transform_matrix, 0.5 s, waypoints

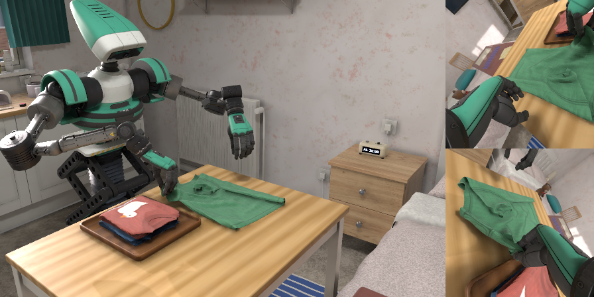R 556 -166 60, 10 -10 -99, 74 67 0, 0, tips 16 40 125, 22 54 127, 3 49 126, -13 47 121, -28 50 110. L 611 119 110, -1 -1 -100, -83 56 0, 31, tips 15 -24 125, 21 -70 126, 4 -70 126, -13 -70 121, -28 -72 109. Base. Camera 1448 -928 604, -61 72 -33, 76 65 -2
right matrix: -0.664 0.741 0.100 0.556 0.734 0.672 -0.105 -0.166 -0.145 0.004 -0.989 0.060; gripper: 0.000; thumb: 0.016 0.040 0.125; index: 0.022 0.054 0.127; middle: 0.003 0.049 0.126; ring: -0.013 0.047 0.121; little: -0.028 0.050 0.110
left matrix: -0.564 -0.826 -0.010 0.611 -0.826 0.564 -0.009 0.119 0.013 0.003 -1.000 0.110; gripper: 0.031; thumb: 0.015 -0.024 0.125; index: 0.021 -0.070 0.126; middle: 0.004 -0.070 0.126; ring: -0.013 -0.070 0.121; little: -0.028 -0.072 0.109
base: 0.000 0.000 0.000

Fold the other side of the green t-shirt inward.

right matrix: -0.649 0.754 0.098 0.555 0.747 0.657 -0.107 -0.163 -0.145 0.003 -0.989 0.076; thumb: 0.021 0.083 0.099; index: 0.019 0.028 0.113; middle: 0.005 0.035 0.118; little: -0.028 0.049 0.110
left matrix: -0.563 -0.826 -0.010 0.611 -0.826 0.563 -0.008 0.119 0.012 0.004 -1.000 0.110; thumb: 0.015 -0.023 0.125; middle: 0.004 -0.071 0.126; little: -0.028 -0.072 0.110
